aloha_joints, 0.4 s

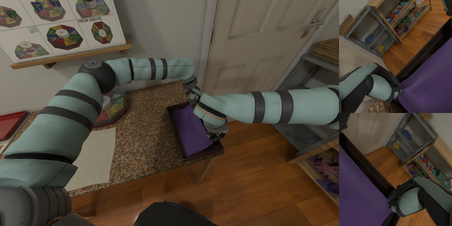R joints 108 35 -87 108 -135 116 -66, 450 -17 851, -15 24 -96, 53 -80 -28, 0, tips 14 34 103, 21 43 105, 4 48 104. L joints 104 46 -91 75 123 -66 9, 614 90 850, -16 24 -96, -52 80 29, 0, tips 12 -39 102, 18 -47 105, 3 -46 104. Torso joints 155. Base. Head 20 36. Camera 204 31 1263, 60 28 -75, 33 -94 -8
[1.823, 0.795, -1.592, 1.302, 2.152, -1.156, 0.157, 0.00, 0.012, -0.039, 0.102, 0.018, -0.047, 0.105, 0.003, -0.046, 0.104, 1.881, 0.615, -1.512, 1.889, -2.349, 2.026, -1.159, 0.00, 0.014, 0.034, 0.103, 0.021, 0.043, 0.105, 0.004, 0.048, 0.104, 0.155, 0.000, 0.000, 0.000, 0.351, 0.621]

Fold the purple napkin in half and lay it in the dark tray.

[1.851, 0.692, -1.623, 1.169, 2.223, -1.295, 0.179, 0.00, 0.015, -0.052, 0.096, 0.017, -0.033, 0.099, 0.004, -0.043, 0.102, 1.803, 0.684, -1.449, 1.898, -2.307, 1.946, -1.185, 0.00, 0.015, 0.050, 0.096, 0.017, 0.030, 0.099, 0.004, 0.044, 0.102, 0.155, 0.000, 0.000, 0.000, 0.352, 0.621]
